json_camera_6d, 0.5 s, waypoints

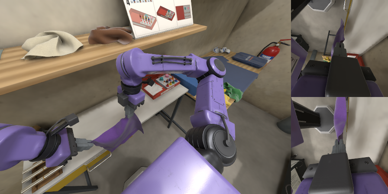R -68 70 407, -15 78 61, -76 -49 44, 2. L -219 183 369, 31 42 85, -57 -64 52, 2. Base. Head -38 48. Camera 616, 0 -67 -74
{"right": {"position": [-0.068, 0.070, 0.407], "rotation": [-0.638, 0.391, -0.664, -0.755, -0.487, 0.439], "gripper": 0.002}, "left": {"position": [-0.219, 0.183, 0.369], "rotation": [-0.760, 0.648, -0.044, -0.572, -0.636, 0.518], "gripper": 0.002}, "base": [0.000, 0.000, 0.000], "head": [-0.665, 0.838]}

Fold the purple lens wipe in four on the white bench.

{"right": {"position": [-0.062, 0.072, 0.416], "rotation": [-0.798, 0.194, -0.571, -0.550, -0.622, 0.557], "gripper": 0.000}, "left": {"position": [-0.227, 0.156, 0.355], "rotation": [-0.846, 0.515, -0.139, -0.512, -0.714, 0.478], "gripper": 0.000}, "base": [0.000, 0.000, 0.000], "head": [-0.665, 0.838]}
